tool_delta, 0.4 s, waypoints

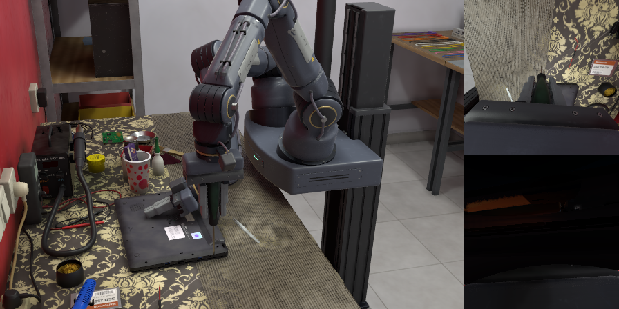R -204 712 1230, -90 42 -14, 16 0 -99, 0. L -33 552 964, 0 100 0, -97 0 -24, 26. Base. Camera 747, 0 41 91, 100 -1 0

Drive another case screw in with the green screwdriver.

R500500500500500501508 L500500500500500500474 B500500500
